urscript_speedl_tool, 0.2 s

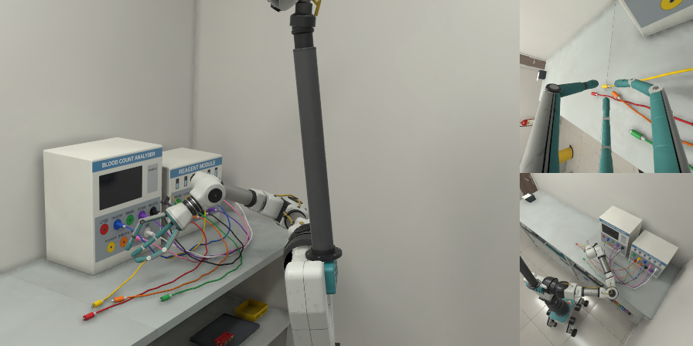R -336 633 1553, -72 60 -34, 54 80 26, 37, tips 0 -25 200, 22 12 200, -22 12 200. Base. Camera 1660, 1 23 97, 100 -6 0

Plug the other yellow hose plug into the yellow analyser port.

speedl(in_tool([-0.010, 0.008, 0.111, -0.01, -0.53, -0.38]), a=5)
rq_move(201)
set_thumb([0.000, 0.000, 0.000])
set_index([0.000, 0.000, 0.000])
set_middle([0.000, 0.000, 0.000])
set_base([0.000, 0.000, 0.00])
